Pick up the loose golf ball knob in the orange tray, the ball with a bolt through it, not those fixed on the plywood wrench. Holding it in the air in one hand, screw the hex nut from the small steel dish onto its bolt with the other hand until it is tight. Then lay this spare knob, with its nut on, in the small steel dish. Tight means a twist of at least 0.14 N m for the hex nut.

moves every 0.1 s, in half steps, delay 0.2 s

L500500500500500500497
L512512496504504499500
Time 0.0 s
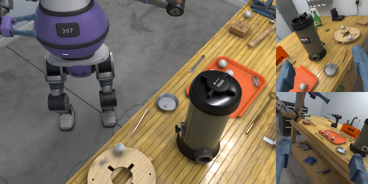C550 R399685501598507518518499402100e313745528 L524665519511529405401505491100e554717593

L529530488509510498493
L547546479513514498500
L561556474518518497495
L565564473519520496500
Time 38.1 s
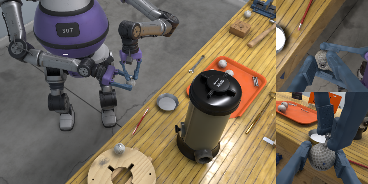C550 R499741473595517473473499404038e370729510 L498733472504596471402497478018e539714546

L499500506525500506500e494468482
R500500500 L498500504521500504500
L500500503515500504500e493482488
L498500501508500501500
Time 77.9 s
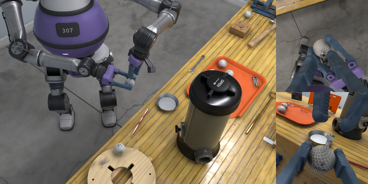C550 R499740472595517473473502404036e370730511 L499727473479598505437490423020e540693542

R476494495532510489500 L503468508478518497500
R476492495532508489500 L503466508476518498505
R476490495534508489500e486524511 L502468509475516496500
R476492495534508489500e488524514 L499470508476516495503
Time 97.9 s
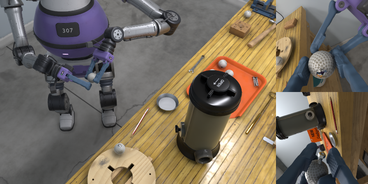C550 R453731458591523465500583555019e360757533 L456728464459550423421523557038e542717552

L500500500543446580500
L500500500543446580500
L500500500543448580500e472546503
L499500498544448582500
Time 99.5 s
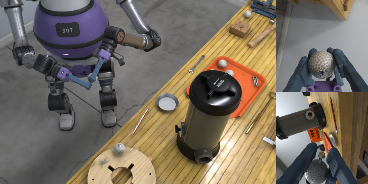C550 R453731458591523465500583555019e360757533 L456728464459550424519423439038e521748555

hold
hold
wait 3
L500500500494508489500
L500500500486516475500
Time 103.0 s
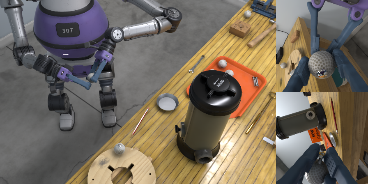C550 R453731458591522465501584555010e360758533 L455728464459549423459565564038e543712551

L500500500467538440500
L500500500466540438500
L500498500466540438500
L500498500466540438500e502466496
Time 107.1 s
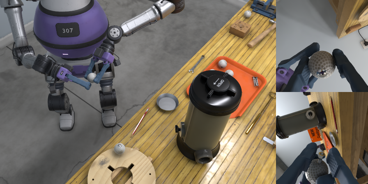C550 R453730458591522465500584555019e360757533 L455727464458550424583487446038e544683548

L500500500544448582500
L500500500543448580500
L500500500543448580500e501536504
L500500500544446582500
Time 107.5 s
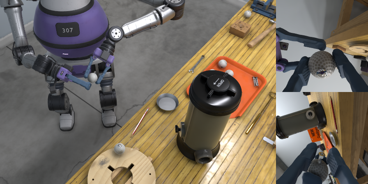C550 R453731458591522465500584555019e360757533 L456727464458549424584554489038e546693550

L500498500544448582500
L500500500544448582500
L500500500543448580500
L499500498543446580500e494536502
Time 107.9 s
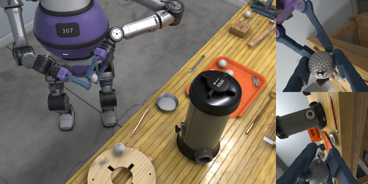C550 R453731458591522465500584555019e360758533 L456727464458549423532587538038e545702550

L500500500544446582500
L500500500544448582500
L500500500543448580500
L500500500543448580500
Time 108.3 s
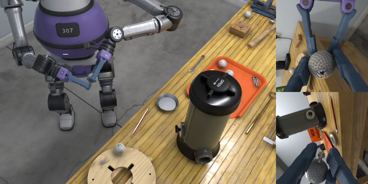C550 R453731458591522465500584555019e360757533 L456728464459549423460566564038e544710551

L500500500543448580500e485538504
L500500500544446582500
L500498500544446582500
L498500501544448582500
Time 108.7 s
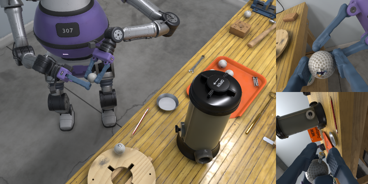C550 R453731458591522465500584555019e360757533 L456728464459550423413504549038e541720552

L500500500543448580500e474544502
L500500500545448579500
L499500498544446582500
L499500498544446582500
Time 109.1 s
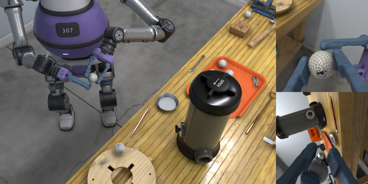C550 R453731458591522465500584555019e360757533 L456728464459550424420440504038e536730553

L500500500543448580500e458550504
L500500500543448580500
L500500500542450576500
L500500500527468545500
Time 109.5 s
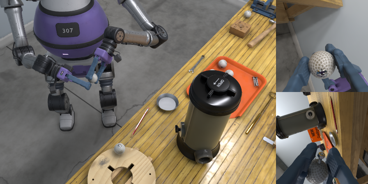C550 R453731458591522465500584555019e360757533 L456728464458550424477413456038e527741554

L500498500509488516500
hold
hold
R503500500
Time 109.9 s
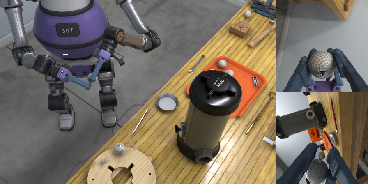C550 R453731458591522465500584555019e360758533 L456728464459550424520424439038e520748554

R503500500500500500481
hold
hold
hold
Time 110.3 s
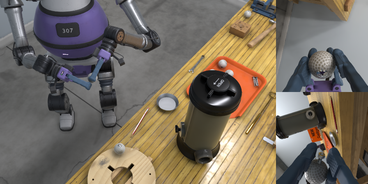C550 R453731458591522465500584555018e360757533 L456727464459550424520424439038e520748554

L500500500
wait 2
L500500500493508488500
L500500500486516475500
L500500500481524464500
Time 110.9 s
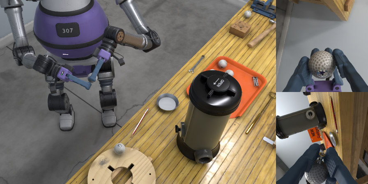C550 R453731458591522465501584555010e360757533 L456728464459550424520424439038e520748554

L500500500476530455500
L500500500470534447500e539462498
L500500500468538441500
L500500500467540440500
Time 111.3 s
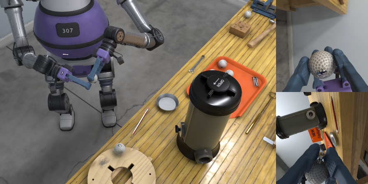C550 R453731458591521465501584555010e360758533 L456728464459550424491415449038e525744554

L500500500467540440500
L500500500467538440500
L500500500467538440500
L500500500467540440500
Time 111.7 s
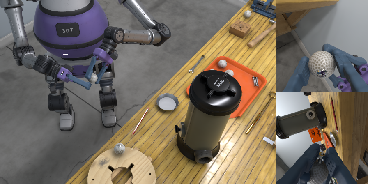C550 R453731458591522465501584555010e360758533 L456728464459550424442421479038e532735553

L500500500466540438500e525456496
L500500500466540438500
L500500500467540440500
L500500500467538440500
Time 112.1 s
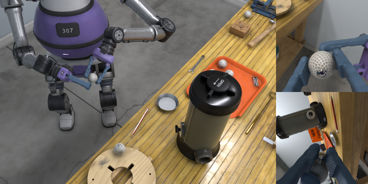C550 R453731458591522465501584555010e360758533 L456728464459550423413455517038e538727552

L500500500466538438500
R500500500501500502500 L500500500467540437500
L500500500469540439500
L500500500467538440500
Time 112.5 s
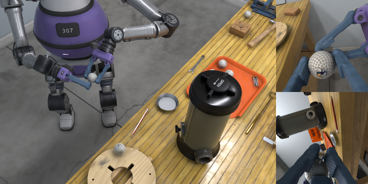C550 R454731458591521465501584554010e360758533 L455727464459549423413505549038e541720552

L500500500467538440500
L500500500467540440500e512464499
L500500500466540438500
L500500500466540438500
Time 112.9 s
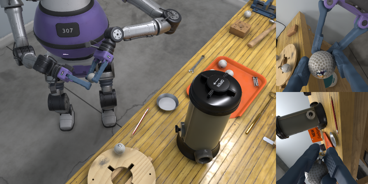C550 R454731458591522465501584555010e360758533 L455728464459549423443552564038e543713551

L500500500467540440500
L500500500467538440500
L500500500466538438500
L500498500466540438500
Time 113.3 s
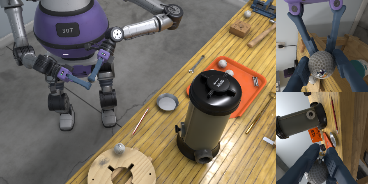C550 R453731458591522465501584554010e360758533 L455728464458549424494582556038e545706551

L500498500467540440500e502464496
L500500500467540440500
L500500500466540438500
L500500500466538438500
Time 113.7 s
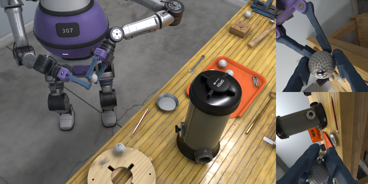C550 R454731458591522465501584554010e360758533 L455728464458549424546584529038e545700550

L500498500467538440500
L500498500467540440500
Re502498496 L500498500467540440500e498462497
L500500500466540438500
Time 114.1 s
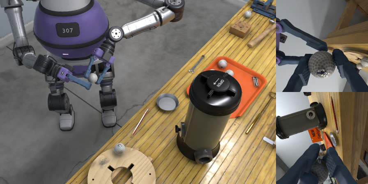C550 R454731458591522465501584555010e360758533 L456728464458549424582556492038e545694549

L498500501466540438500
L498500501467540440500
L500498500467540440500
L500500500467540440500e492458496
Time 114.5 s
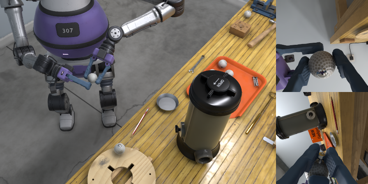C550 R453731458591522465501584555010e360758533 L456728464458549424590509457038e545686549

L501500502467540440500
L501498502467540440500
L498500501467538440500
L498500501466538438500
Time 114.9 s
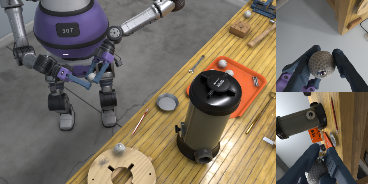C550 R454731458591522465501584555010e360758533 L456728464458550424566459437038e543678548

R500500500 L500500500468538441500
L501500502475532451500
L501500502482522466500
L500500500491512482500
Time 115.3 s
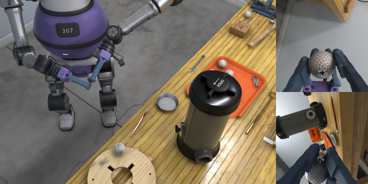C550 R453731458591522465501584555010e360758533 L455728464458550424520423439038e541670547

hold
hold
hold
R500500500500500503510
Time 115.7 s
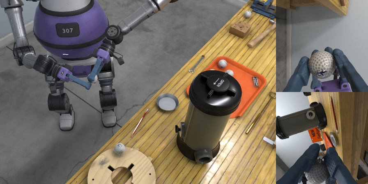C550 R454731458591522465501584555010e360758533 L456728464459550424501417445038e539667546

R500500500500500503509
hold
R500500500500498500500
hold
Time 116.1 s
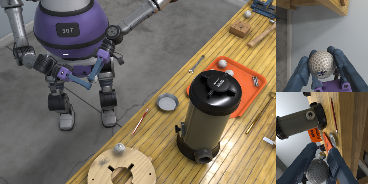C550 R454731458591523465501584555020e360758533 L456728464458550424501417445038e539667546

hold
L500500500510488520500
L498500501527466552500e515532504
L501500502540452573500
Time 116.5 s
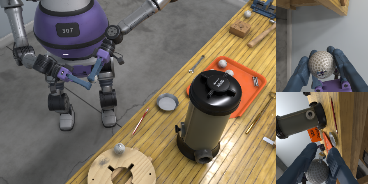C550 R453731458591522465500584555019e360757533 L455728464458550424503417444038e539666546

L500500500543448580500
L500500500544448582500
L500500500544448582500
L500498500543448580500
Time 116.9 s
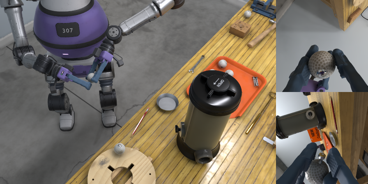C550 R453731458591522465500584555019e360757533 L455728464458550424562455436038e542676547

L500500500543448580500
L500500500543448580500e506542505
L500500500543448580500
L500498500544448582500
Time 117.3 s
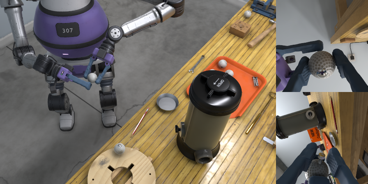C550 R453731458591522465500584555019e360757533 L455728464458550424591523465038e545688549

L500500500544448582500
L500500500543448580500e497538502
L500500500543448580500
L500500500544448582500
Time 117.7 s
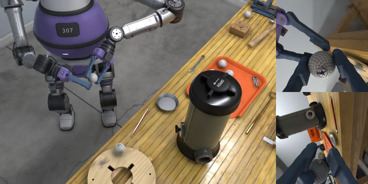C550 R454731458591522465500584555019e360757533 L456728464458549424563576515038e546697550

L500500500544446582500
L500500500543446580500e494536502
L498500501543448580500
L500498500544448582500
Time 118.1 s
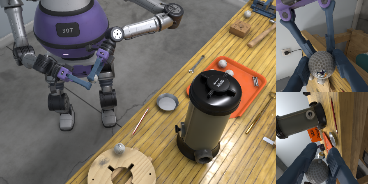C550 R454731458591522465500584555019e360757533 L456728464459549423495583556038e545706551

L500500500544448582500
L500500500543446580500
L500500500543446580500e487536502
L499500498544448582500
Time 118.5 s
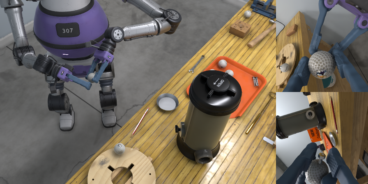C550 R454731458591522465500584555019e360757533 L456728464459550424431538562038e543714552

L500500500544448582500
L500500500544446582500
L500500500543446580500
L500500500543448580500
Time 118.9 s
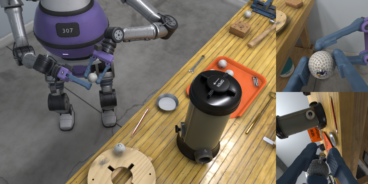C550 R454731458591522465500584555019e360757533 L456728464459550424409469529038e539723552

L500500500543448580500e470546503
L499500498546448581500
L499498498546448581500
L500500500543446580500
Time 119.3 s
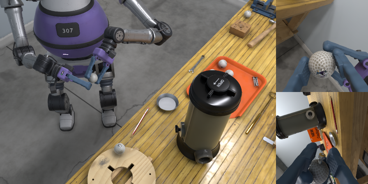C550 R454731458591522465500584555019e360757533 L456728464459550424444420478038e533734553

L500500500543446580500
L498500501534458562500
L500500500517480530500
hold
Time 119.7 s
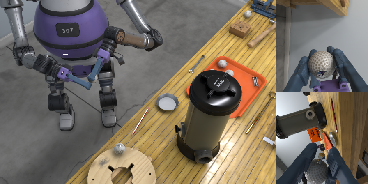C550 R454731458591522465500584555019e360757533 L456728464458550424512420441038e523746554

hold
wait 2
R498500501500500500481
hold
hold
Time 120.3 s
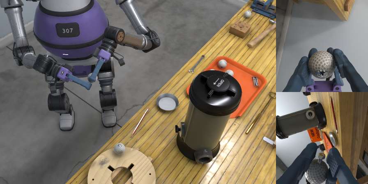C550 R454731458591522465500584555019e360757533 L456728464458550424520424438038e520749554

hold
hold
hold
hold
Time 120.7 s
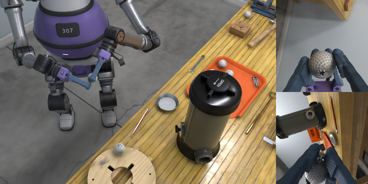C550 R453731458591522465500584555010e360758533 L456728464458550424520424439038e520749554

hold
R500500500500500500510
R500500500500500500507
hold
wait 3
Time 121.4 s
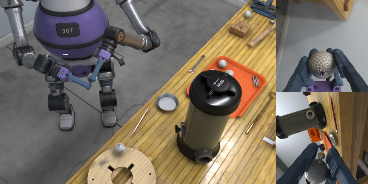C550 R453731458591522465500584555017e360758533 L456728464458550424520424439038e520749554

R502500499500500500483
hold
hold
hold
hold
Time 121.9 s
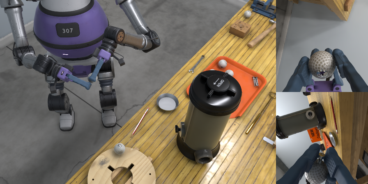C550 R453731458591523465500584555010e360757533 L456728464458550424520424439038e520749554

R500500500
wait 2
L500500500493508488500
L500500500486516475500
L500500500481524464500e532472499
L498500501476528455500
L498500501470534447500
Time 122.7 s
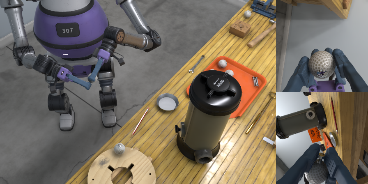C550 R453731458591522465501584554010e360758533 L456728464459550424510420442038e521747554

L498500501467540440500
L500500500467542437500
L500500500465542437500
L500500500465542437500
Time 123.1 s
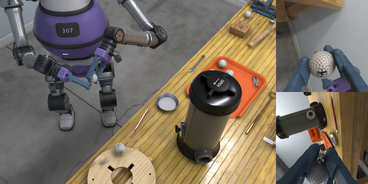C550 R453731458591522465501584554010e360758533 L455728464459550424465414463038e529740554

L501500502465542437500e528456497
L500500500466542435500
L500500500466540435500
L500500500465542437500
